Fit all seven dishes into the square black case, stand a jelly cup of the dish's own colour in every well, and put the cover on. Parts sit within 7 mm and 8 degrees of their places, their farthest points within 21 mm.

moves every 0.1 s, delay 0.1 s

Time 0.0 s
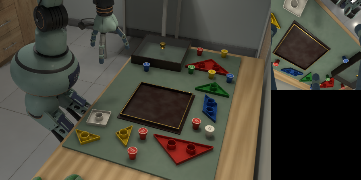C536 R476647516500600501518499598142t500418647i571541647m429541647e424547574

hold
B505501496
B516505487
B531509475
B544512464
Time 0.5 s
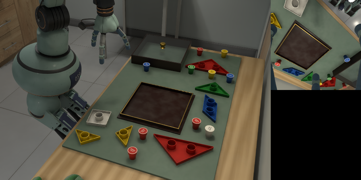C536 R481646514501600501523499597142t500418647i571541647m429541647e430547575

B551513459
B552513458
B547512462
B535510471
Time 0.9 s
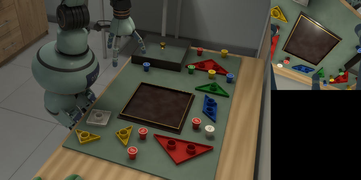C536 R495647508500600501533499594142t500418647i571541647m429541647e452547574

B520506484
hold
hold
hold
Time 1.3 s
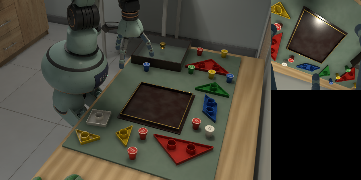C536 R498647506500600501536499593142t500418647i571541647m429541647e458547574

hold
hold
hold
hold
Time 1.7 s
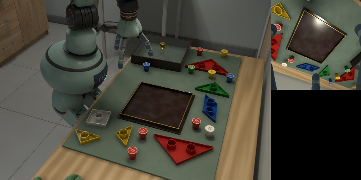C536 R498647506500600501536499593142t500418647i571541647m429541647e457547574

R505503505500502500500t500504500i496498500m504498500
R512506511500504500500t500512500i490494500m510494500
R522511520500507500500i490494500m510494500
R532516528500510500500t500510499i491495499m509495499
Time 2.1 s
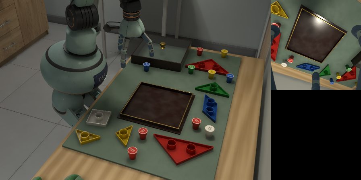C536 R505650513500600501543500590125t500429647i561535647m439535647e458547574

R539520535500513500500t500507500i491495500m509495500
R542521537500514499500t500506500i490495500m510495500
R543522539500514499500t500505500i490494500m510494500
R543522540501514499500t500506500i490494500m510494500
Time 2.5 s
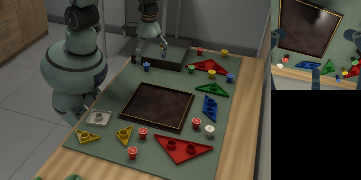C536 R520658527499600500559501581105t500436647i551530647m449530647e463548571

R543522539501514499500t500507500i490494500m510494500
R543522539501514499500t500508500i490494500m510494500
R544522540500514498500t500508500i490494500m510494500
R544522540500514498500t500509500i490494500m510494500
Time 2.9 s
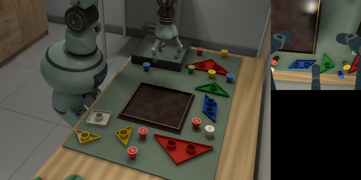C536 R541669547499600500576501565079t500446647i538522647m462522647e474552568

R543521539501514499500t500509500i489494500m511494500
R543522539501515499500t500509500i490494500m510494500
R544522539501515499500t500512500i495497500m505497500
R544522539501514499500t500512500i496498500m504498500
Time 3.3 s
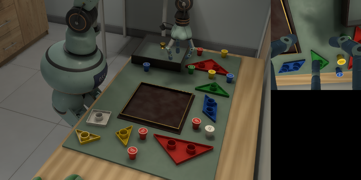C536 R559678564499600500588501547055t500459647i529516647m471516647e491559570

R543522539500514499500t500512500
R543522539500514499500t500506499i489494497m511494497
R543524538501514499500t500504500i499500500m501500500
R542526537501514499500
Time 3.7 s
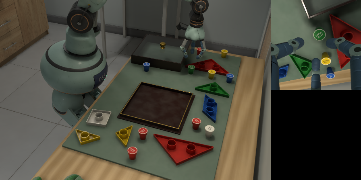C536 R575687578499600500595501530040t500468646i522513646m478513646e507571576

R538529534500513499500
R532530529500511499500
R520525518501507499500i501500500m499500500
R510518507
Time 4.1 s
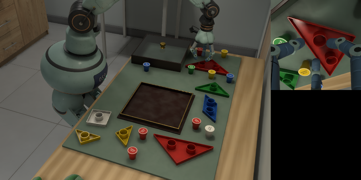C536 R588700591499600500599501515046t500469647i526516647m474516647e519585582

R504509501
R501503500500500499500
hold
R500500500
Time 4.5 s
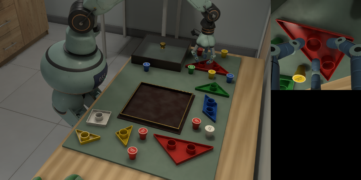C536 R589701591500600500599500515046t500469647i526515647m474515647e520586582

hold
R497502499
R495503499
hold
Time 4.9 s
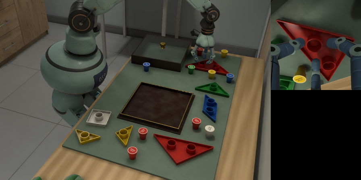C536 R588702591500600500599500515046t500469647i526515647m474515647e520586582

R499500500
hold
hold
R500505500t500505500i496497500m505497500
R500510500500499500500
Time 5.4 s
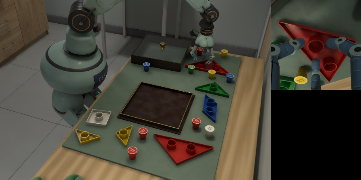C536 R587703591500600500599500515042t500471647i525514647m475514647e520586582

R500511500t500505500i495497500
R500508500t500505500i495498500m505497500
R500505500t500505500i495498500m505497500
Rt500505500i495497500
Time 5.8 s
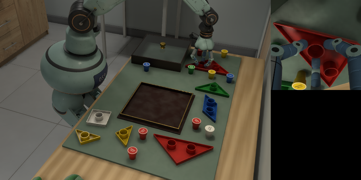C536 R588706591500600500599500516031t500476647i520512647m480512647e521588582

Rt500501500i498499500m500500499
Rt500508496i490494495m510494495
Rt500516493i481489489m520488489
Rt500518491i478487487m523486487
R500499500t500514494i483490491m519489490
R500493500
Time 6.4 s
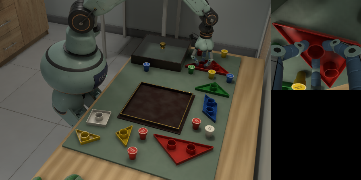C536 R588706591500600500599500516027t500478646i518511646m481511646e521588582

R500484500
R499469500m518488490
R499457499t500515493i482490490m519487489
R498457497t500517492i479488488m522486487
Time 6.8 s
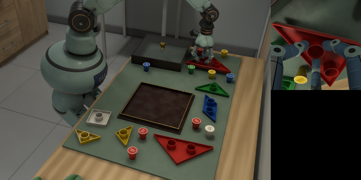C536 R587694591500600500599500516027t500478646i518511646m481511646e517581582

R495463493t500519491i477487486m524485485
R484475480t500520490i476486485m525484484
R473487466
R466496457
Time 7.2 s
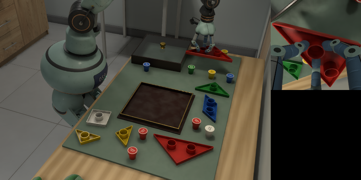C536 R583683585500600500599500516027t500478646i518511646m481511646e508572578

R462501452
R460504450
R460504450
R460504450
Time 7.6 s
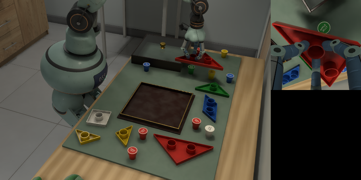C536 R564684561500600501599499516027t500478646i518511646m481511646e498565569

R460505449
R461505450
R461504451
R460504450
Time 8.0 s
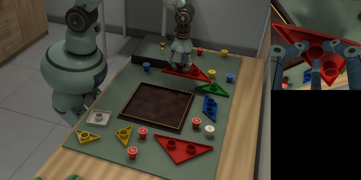C536 R549686542500600501599499516027t500478646i518511646m481511646e490561561

R460504450
R461504450
R461504449
R460506449500500501500
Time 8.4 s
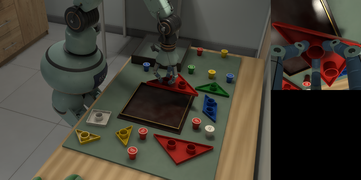C536 R530688517501600501599499516027t500478646i518511646m481511646e485560553

R461508450
R465512455
R470517462
R480518474
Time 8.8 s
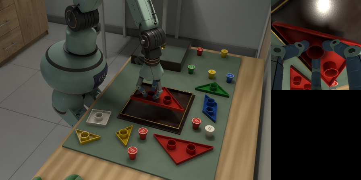C536 R514693498500600502599499515027t500478646i518511646m481511646e482563542

R491516487
R498509496
R500503500
Ri476487485m524483484
